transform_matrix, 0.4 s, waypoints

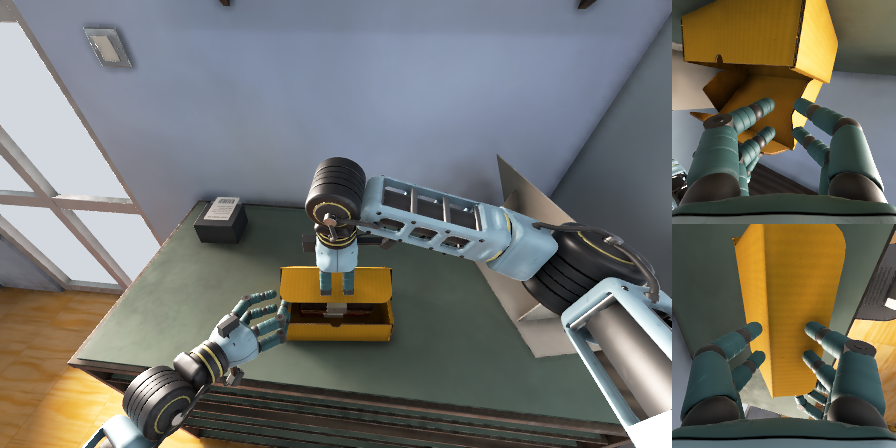R 450 0 1013, 20 0 -98, -98 -2 -20, 44, tips 19 -30 131, 19 30 131, -19 30 131, -19 -30 131. L 419 116 945, 79 -55 -26, 53 83 -13, 20, tips 18 18 131, 19 -18 131, -19 -18 131, -19 18 131. Base. Head 0 42. Camera 135 1 1423, 74 0 -67, 0 -100 0
right matrix: 0.017 -0.979 0.205 0.450 -1.000 -0.017 -0.001 0.000 0.005 -0.205 -0.979 1.013; gripper: 0.044; thumb: 0.019 -0.030 0.131; index: 0.019 0.030 0.131; middle: -0.019 0.030 0.131; ring: -0.019 -0.030 0.131
left matrix: -0.293 0.534 0.793 0.419 0.034 0.835 -0.549 0.116 -0.955 -0.134 -0.263 0.945; gripper: 0.020; thumb: 0.018 0.018 0.131; index: 0.019 -0.018 0.131; middle: -0.019 -0.018 0.131; ring: -0.019 0.018 0.131
base: 0.000 0.000 0.000
head: 0.002 0.734

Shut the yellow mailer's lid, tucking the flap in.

right matrix: 0.016 -0.979 0.206 0.451 -1.000 -0.017 -0.001 0.000 0.005 -0.205 -0.979 1.012
left matrix: -0.295 0.537 0.791 0.419 0.034 0.833 -0.553 0.123 -0.955 -0.136 -0.263 0.945; gripper: 0.017; thumb: 0.018 0.016 0.131; index: 0.019 -0.016 0.131; middle: -0.019 -0.016 0.131; ring: -0.019 0.015 0.131
head: 0.004 0.734
